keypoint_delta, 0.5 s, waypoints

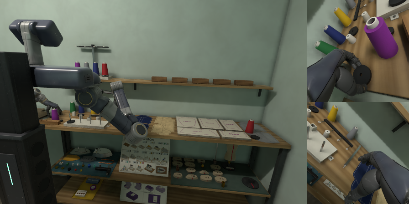R -237 364 1039, -1 100 9, -10 -9 99, 96, tips 15 -12 123, 21 106 124, 4 106 125, -13 107 122, -28 104 102. L -852 507 1293, 1 100 1, -92 2 -40, 48, tips 15 -11 124, 24 -74 126, 7 -75 125, -10 -40 62, -21 -39 55. Base. Camera 522, 1 27 96, 100 -3 0

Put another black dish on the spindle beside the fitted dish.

R500500500t500500500i500500500r500500500 L513479499514500506487500495t501481498i499508499m500508498r499499495l500499496 B500500500
